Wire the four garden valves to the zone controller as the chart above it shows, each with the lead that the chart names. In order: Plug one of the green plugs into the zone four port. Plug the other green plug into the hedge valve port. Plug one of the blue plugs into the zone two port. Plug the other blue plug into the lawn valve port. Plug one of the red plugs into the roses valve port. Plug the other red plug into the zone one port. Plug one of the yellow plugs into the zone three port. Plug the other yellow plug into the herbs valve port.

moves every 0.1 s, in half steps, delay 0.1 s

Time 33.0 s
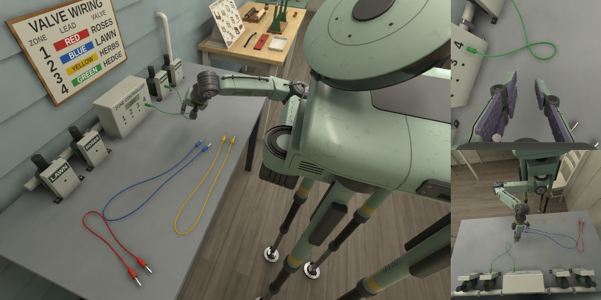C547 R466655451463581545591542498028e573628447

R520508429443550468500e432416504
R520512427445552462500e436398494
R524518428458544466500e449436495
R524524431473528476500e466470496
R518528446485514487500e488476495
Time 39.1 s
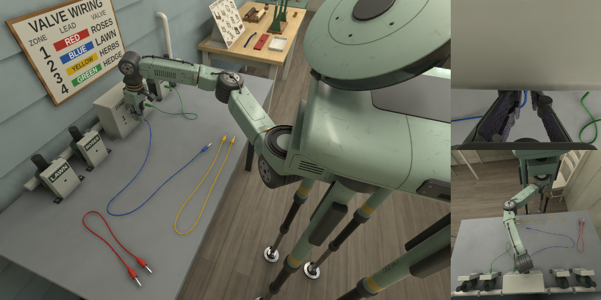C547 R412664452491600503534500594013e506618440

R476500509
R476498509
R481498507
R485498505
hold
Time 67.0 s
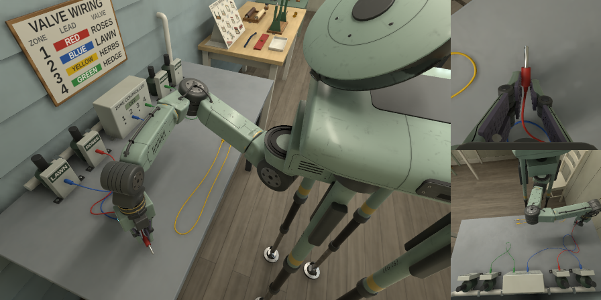C547 R446666324496599490420490440013e476611413

R507472589494558537500
R502478588492562530500
R500482594488564519500
R496484598488566508500e585492549
R493486598487566502500e579492538
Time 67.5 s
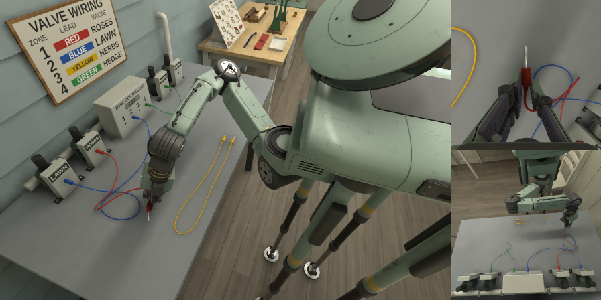C547 R447660348464593494407464491013e501604433

R492488600487568502500e576496532
R492490600485566505500e577502528
R489492600485566508500
R489496597485566514500
R489498597487564518500
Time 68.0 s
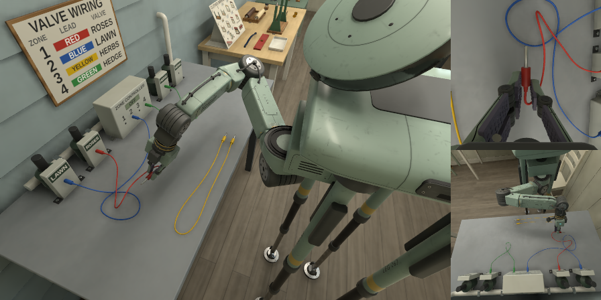C547 R444657375460591505423463552013e523604443

R487500596487562521500e566512516
R486502594486562525500e563512513
R482504593485560529500e556522512
R479506591485558529500e548528513
R476508591481558518500e525526508
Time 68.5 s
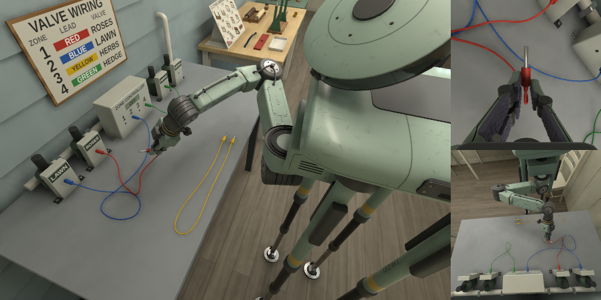C547 R440657401447583519473462589013e540609447

R470508591473558506500e500524506
R465508584465554485500e469510502
R461510577460548470500
R453510574459544461500
R449514570465538461500
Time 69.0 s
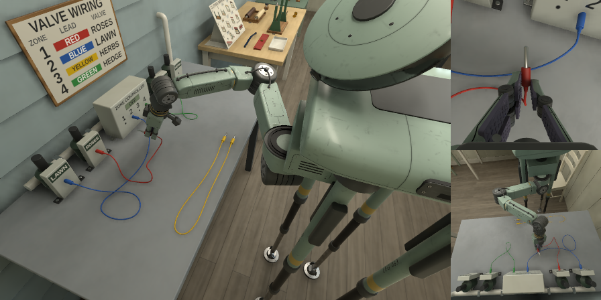C547 R431660424467593517520489597013e537614448

R444516560475524467500
R442516547485510478500
R452512533494504489500e438504480
R468506517e464498487
R483502507e488500495
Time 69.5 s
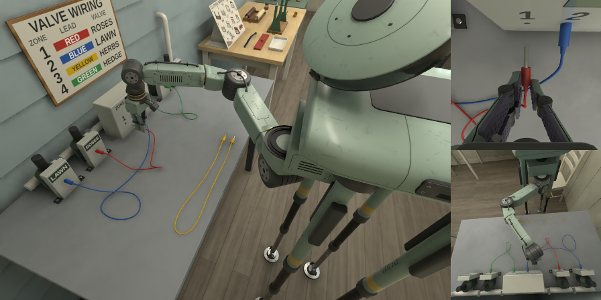C547 R418664437491600503534501594013e513616443

Re500502500
hold
hold
R489498504
R479498508
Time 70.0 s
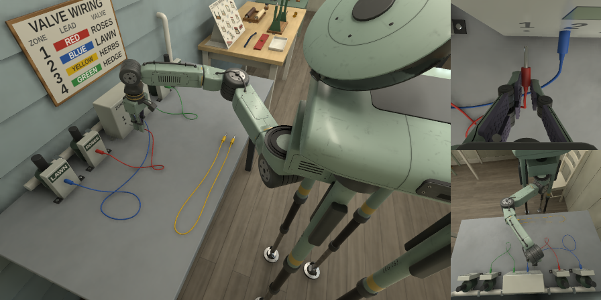C547 R416664437490599504534500594013e512616442

R478498507
R483500507
R486500507
R486500507
R481500507
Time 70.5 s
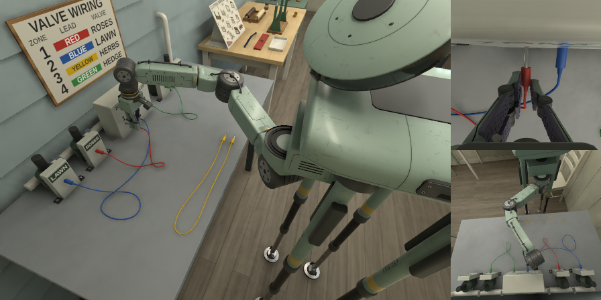C547 R411664439490599503534500594013e507617440

R478500507
R478500507
R476500509
R476500509e481494488
R475500510
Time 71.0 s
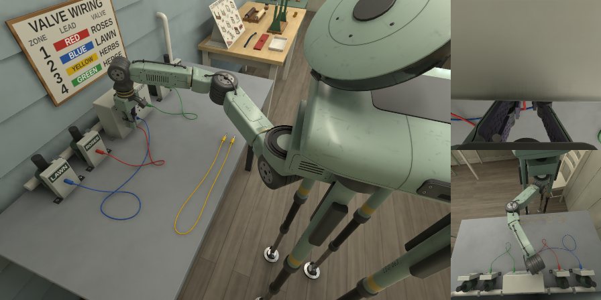C547 R407664441492600503534500594013e501617438

R472500510
R476500509
R481498507
hold
hold
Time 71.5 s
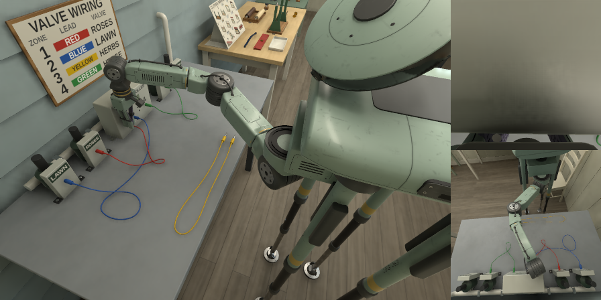C547 R404664442493600503534500594013e498617435

hold
R495500503
R503500500
R503498500
R503498500
hold
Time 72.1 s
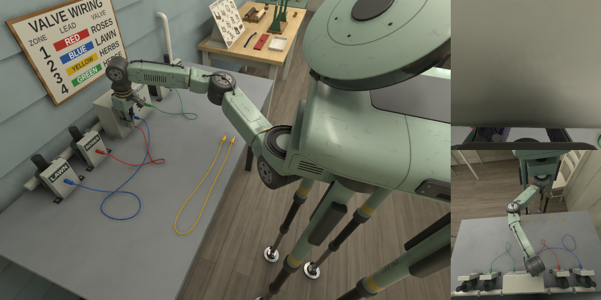C547 R405664442490599504534500594013e500617437

hold
R501498501500500500515
R500498500
R500498500
R503496500
R514488496
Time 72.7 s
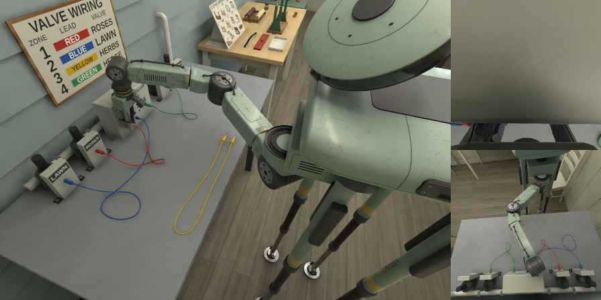C547 R405663442490599504534500594028e500617437

R528478493501500501500
R554466487506506511500e574474531
R578460484513512522500e617466542
R590466483518522534500
R587478483521532545500
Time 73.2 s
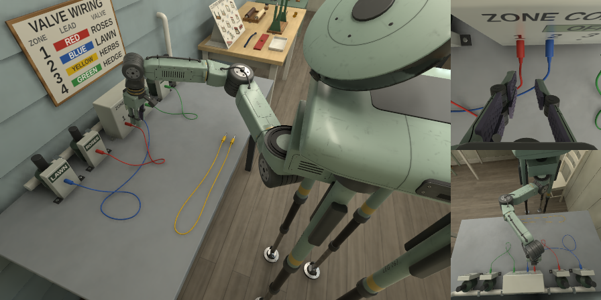C547 R418656439479597512540497592028e515612443

R592488483519538551500
R601492483515542556500
R608492484503546545500e637514499
R617494483488550529500e618512490
R620496486472552507500e593504486
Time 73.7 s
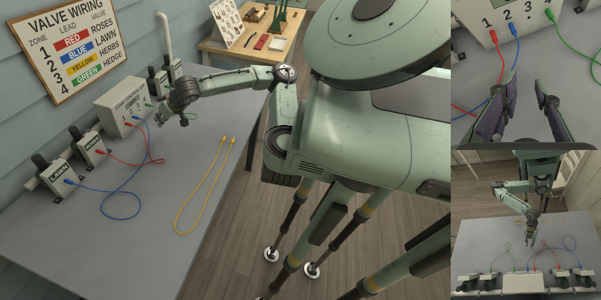C547 R445652434449578537570512570028e555612448

R616500490461552492500e566498483
R613502493456552483500e553494483
R613506493455554479500e548494481
R609508495457554476500e544490480
R610512496459556471500e543488479
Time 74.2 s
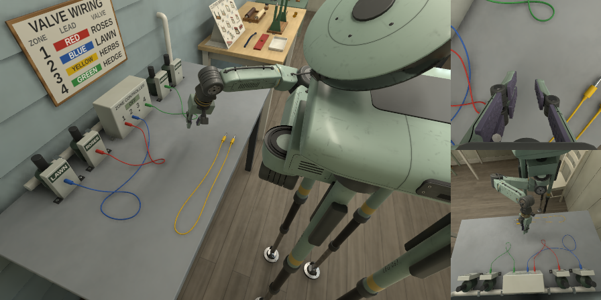C547 R476653432473593527595521521028e576613443

R609516495464556471500e545486476
R610520493474556475500e555486468
R604524494485544481500e563496462
R593530494493528486500
R566530495498512493500
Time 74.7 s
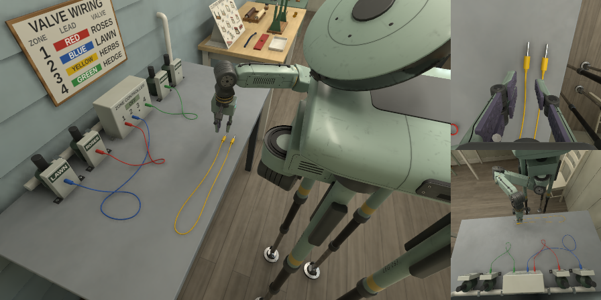C547 R505658431500599510596502473028e591611435

R538528496
R517518499
hold
hold
R499500499
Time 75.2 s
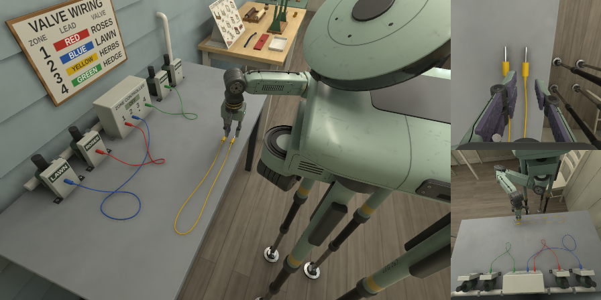C547 R512663430503599510595500470028e600615430

R499510501
R497522503500502500500
R497536503500504500500
R499546501
R500546500500502500500
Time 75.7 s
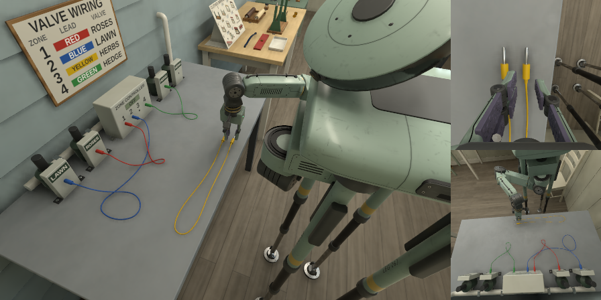C547 R512669431503599510595500469028e599617431

R500538500
R500526500
R500516500500500500479e500502500
R500508500e501496499
R500502503
